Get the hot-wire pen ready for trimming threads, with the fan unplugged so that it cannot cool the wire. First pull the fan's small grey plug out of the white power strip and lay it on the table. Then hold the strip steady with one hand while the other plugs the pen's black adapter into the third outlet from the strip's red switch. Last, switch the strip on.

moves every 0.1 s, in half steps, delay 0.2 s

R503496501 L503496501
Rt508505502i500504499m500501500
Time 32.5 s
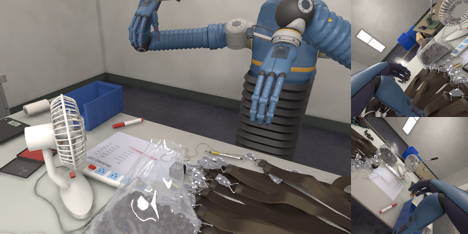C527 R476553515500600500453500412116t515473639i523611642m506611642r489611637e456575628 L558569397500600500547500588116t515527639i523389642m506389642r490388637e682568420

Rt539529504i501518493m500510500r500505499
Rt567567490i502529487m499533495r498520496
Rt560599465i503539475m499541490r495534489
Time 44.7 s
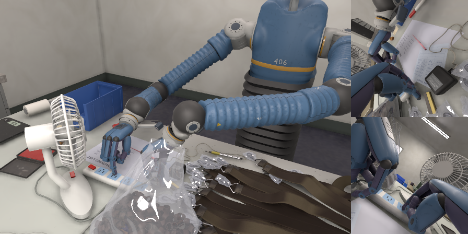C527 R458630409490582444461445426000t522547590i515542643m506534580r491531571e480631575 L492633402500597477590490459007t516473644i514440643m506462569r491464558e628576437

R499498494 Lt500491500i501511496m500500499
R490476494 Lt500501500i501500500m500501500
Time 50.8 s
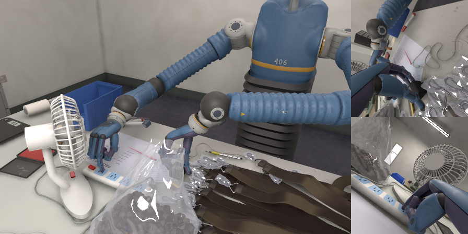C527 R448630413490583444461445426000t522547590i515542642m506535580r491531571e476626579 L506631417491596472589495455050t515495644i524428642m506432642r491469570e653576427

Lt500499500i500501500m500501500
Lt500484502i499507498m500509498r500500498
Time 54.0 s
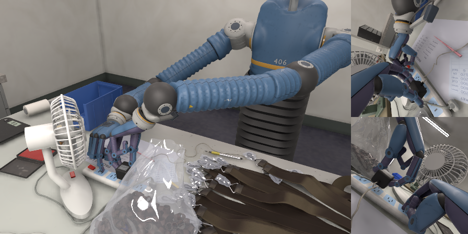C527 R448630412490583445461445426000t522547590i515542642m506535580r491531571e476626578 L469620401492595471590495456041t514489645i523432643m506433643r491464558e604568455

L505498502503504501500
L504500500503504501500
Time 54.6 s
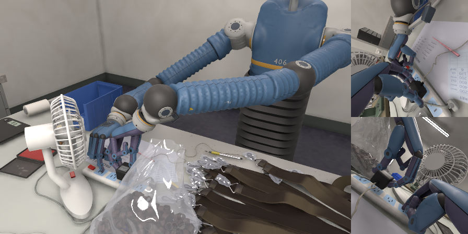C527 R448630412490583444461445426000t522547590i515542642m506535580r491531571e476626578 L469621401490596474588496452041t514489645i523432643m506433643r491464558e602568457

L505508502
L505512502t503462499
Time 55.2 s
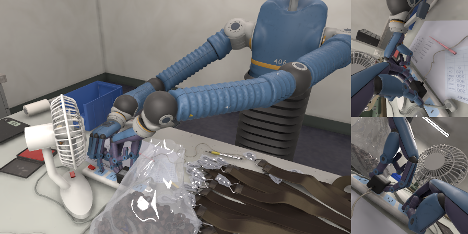C527 R448630413490583445461445426000t522547590i515543642m506535580r491531571e476626578 L469625401489596475587497450041t514489645i523432643m506433643r491464558e600570458

L507524501
Ri499501501 L506530499
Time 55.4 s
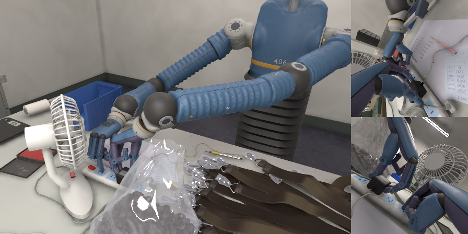C527 R448630413490583444461445426000t522547590i515543643m506535580r491531571e476626578 L469625401489596475587497450041t514489645i523433643m506433643r491464558e600571459

R501512497 L506536499t503458498i498521492m499521491
L506536499501500497500
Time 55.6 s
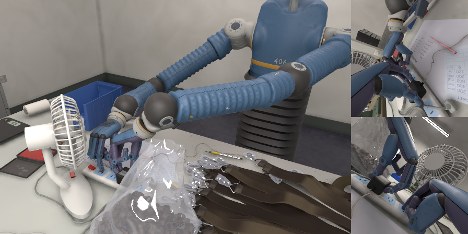C527 R448630413490583444461445426000t522547590i515543643m506535580r491531571e476626578 L469626401489596475587497450041t514490645i523433642m506434642r491464558e600571459

hold
hold
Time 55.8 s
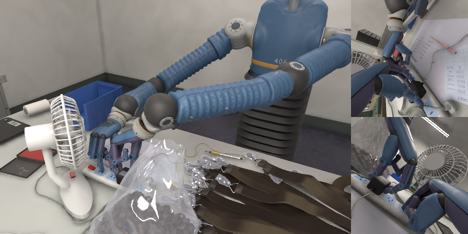C527 R448630413490582444461445426000t522547590i515544643m506535580r491531571e476626578 L469626401489596475587497450041t513490645i523433642m505434642r491464558e598571460

Ri500499500
hold
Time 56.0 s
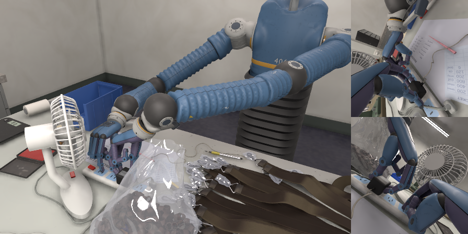C527 R448630413490582444461445426000t522547590i515543643m506535580r491531571e476626578 L469626401489596475587497450041t513490645i523433642m505434642r491464558e598570461

L508522498
Ri500499500 L508510498
L506500499
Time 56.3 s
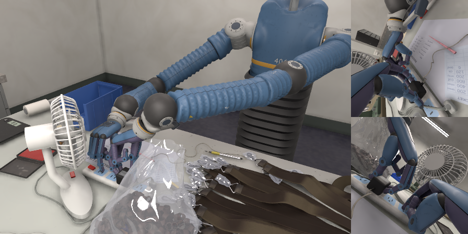C527 R448630413490582444461445426000t522547590i515543643m506535580r491531571e476626578 L469626401489596475587497450041t513490645i523433642m505434642r491464558e598570461

Ri500499500 L506490499
L507490501
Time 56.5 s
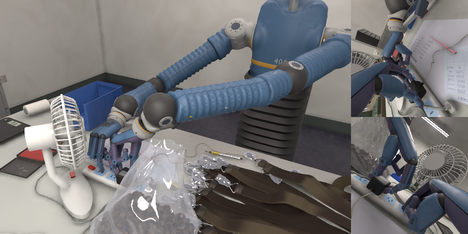C527 R448630412490582444461445426000t522547590i515542643m506535580r491531571e476626578 L469626401490596475587496450041t514489645i524433642m505434642r491464558e598570460

L507490501
Ri500499500
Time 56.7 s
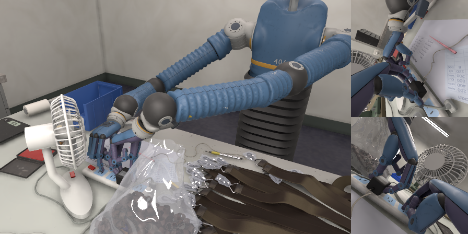C527 R448630412490582444461445426000t522547590i515542643m506535580r491531571e476626578 L469625401490596475587496450041t514489645i524433642m506433643r491464558e599570460

hold
Ri500499499
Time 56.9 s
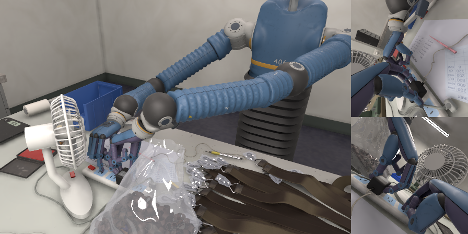C527 R448630412490582444461445426000t522547590i515542643m506535580r491531571e476626578 L469625401490596475587496450041t514488645i524432643m506433643r491464558e599570460

L506492504t501470500i498517495m500517493
R501508497 L506496504t500490501i499506499m500506498
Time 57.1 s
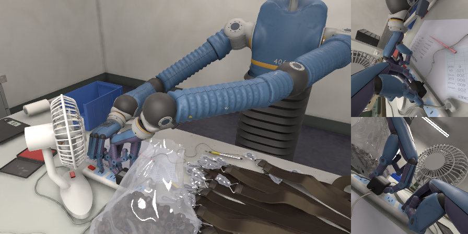C527 R448630412490582444461445426000t522547590i515543643m506535580r491531571e476626578 L469625401490596475587496450041t514488645i524432643m506433643r491464558e599570459

R500502496 L507498505t500501500i500499500m499500500
R502494495i500498500 Lm499500500
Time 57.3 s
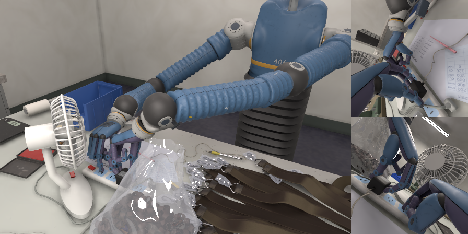C527 R448630412490583445461445426000t522547590i515543642m506535580r491531571e476626578 L469625401490596475587497450042t514489645i524432643m506432643r491464558e599570460

R501486497 L508494503i500499499m500499500
R491472504496500502500e501498497 L509472504t500499500
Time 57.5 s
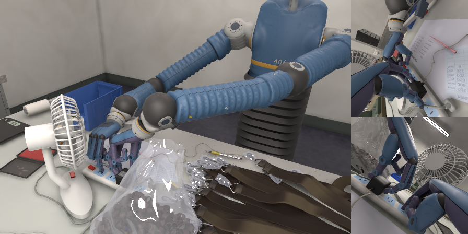C527 R447630412490583445461446426000t522547590i516541642m506535580r491531571e476626578 L468625401490596475587496450045t514491645i524431643m505431643r491464558e599570459

R479462515493502504500i500501500 L513446507t500502500i500498500m500498500
R467472523489502505500 L528426511t500507499i500492500m500492499r500502504e536466464
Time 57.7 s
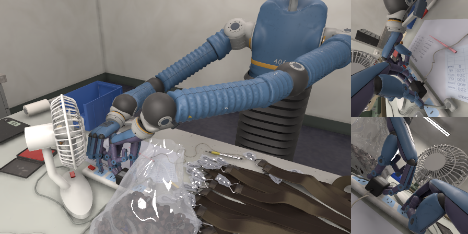C527 R446627412490582444461445426000t522547590i515541642m506534580r491531571e475625578 L468624401490596475587496450045t514490645i524430642m506430643r491464558e600569459

R461492529487502506500 L547426512t501510498i500489500m500488499r500504507e564464441
R469510522491502504500 L568436515r500504508e587472427
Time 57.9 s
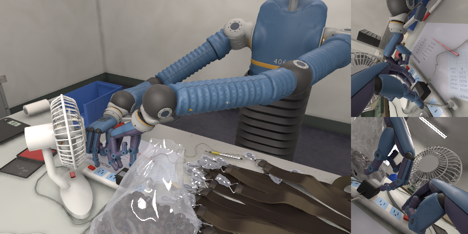C527 R442624414488580441461442429000t522547590i516542642m506535580r491531571e475625580 L470616402490596475587496450051t514493645i524427643m505428643r491465559e605566454

R481516512495500503500 L583446523t500503499m501496500r500501507
R496522504 L590452524r500500505
